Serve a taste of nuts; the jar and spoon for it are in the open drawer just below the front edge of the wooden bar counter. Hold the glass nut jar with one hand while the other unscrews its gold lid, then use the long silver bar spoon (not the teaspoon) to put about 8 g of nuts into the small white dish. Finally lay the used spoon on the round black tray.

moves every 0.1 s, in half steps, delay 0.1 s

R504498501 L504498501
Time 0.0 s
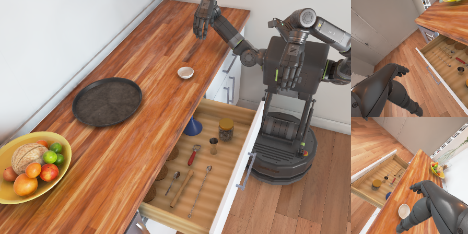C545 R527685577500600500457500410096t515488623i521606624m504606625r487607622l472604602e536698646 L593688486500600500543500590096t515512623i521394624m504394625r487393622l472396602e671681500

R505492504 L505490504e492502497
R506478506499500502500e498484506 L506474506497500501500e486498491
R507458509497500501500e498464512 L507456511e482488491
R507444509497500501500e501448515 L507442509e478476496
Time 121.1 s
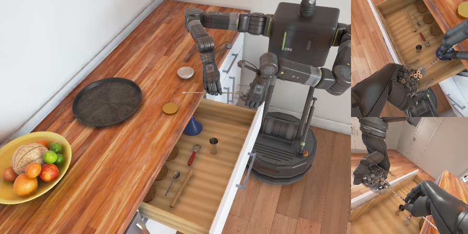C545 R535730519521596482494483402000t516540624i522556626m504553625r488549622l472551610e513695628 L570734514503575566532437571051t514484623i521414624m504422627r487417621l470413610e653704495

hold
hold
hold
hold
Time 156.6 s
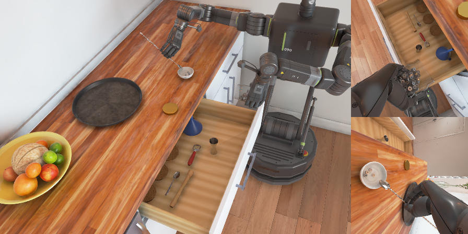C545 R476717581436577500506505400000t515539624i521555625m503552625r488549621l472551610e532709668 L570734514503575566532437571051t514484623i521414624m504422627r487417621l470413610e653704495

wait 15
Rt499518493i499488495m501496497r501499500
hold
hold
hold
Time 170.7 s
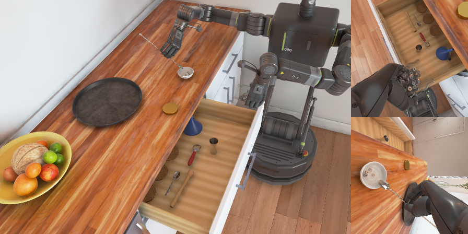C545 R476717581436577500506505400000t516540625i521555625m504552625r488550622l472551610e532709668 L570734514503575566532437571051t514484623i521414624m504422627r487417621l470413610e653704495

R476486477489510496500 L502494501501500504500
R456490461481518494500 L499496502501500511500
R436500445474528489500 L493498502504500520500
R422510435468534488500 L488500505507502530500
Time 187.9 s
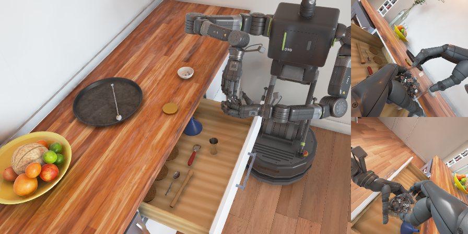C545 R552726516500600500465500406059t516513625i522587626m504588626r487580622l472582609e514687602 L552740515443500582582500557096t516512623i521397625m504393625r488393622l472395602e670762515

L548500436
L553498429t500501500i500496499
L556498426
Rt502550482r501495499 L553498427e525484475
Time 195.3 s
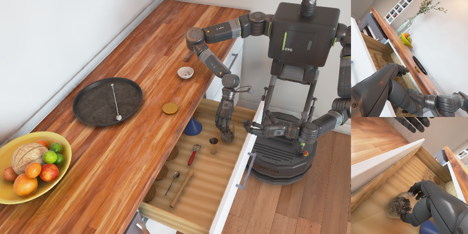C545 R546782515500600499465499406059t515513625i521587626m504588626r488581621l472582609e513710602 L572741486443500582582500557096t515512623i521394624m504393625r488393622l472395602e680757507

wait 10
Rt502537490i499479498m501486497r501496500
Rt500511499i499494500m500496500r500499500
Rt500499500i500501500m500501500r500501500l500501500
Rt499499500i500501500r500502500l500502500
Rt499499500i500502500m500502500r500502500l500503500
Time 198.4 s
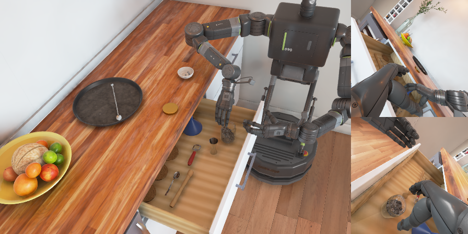C545 R546766515500600500465500406092t515493624i521600626m504600625r487601622l472600605e512704604 L572741486443500582582500557096t515512623i521394624m504393625r488393622l472395602e680757507

R504436501
R504458501
R502480501
hold
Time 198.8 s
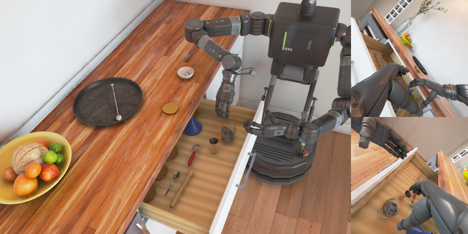C545 R546755515500600500465500406092t515493624i521600626m504600625r487601622l472600605e512699605 L572741486443500582582500557096t515512623i521394624m504393625r488393622l472395602e680757507

hold
hold
hold
hold
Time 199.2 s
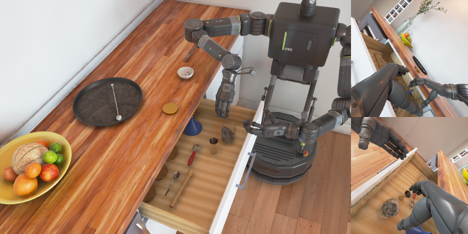C545 R546755515500600500465500406092t515493624i521600626m504600625r487601622l472600605e512699605 L572741486443500582582500557096t515512623i521394624m504393625r488393622l472395602e680757507

hold
R502496501
hold
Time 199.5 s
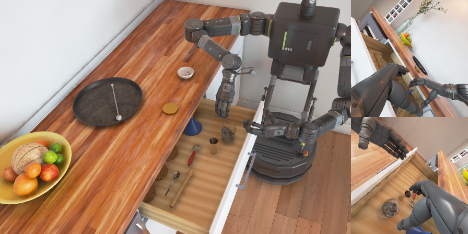C545 R546755515500600500465500406092t515493624i521600626m504600625r487601622l472600605e512699605 L572741486443500582582500557096t515512623i521394624m504393625r488393622l472395602e680757507

hold
hold
hold
hold
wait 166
done
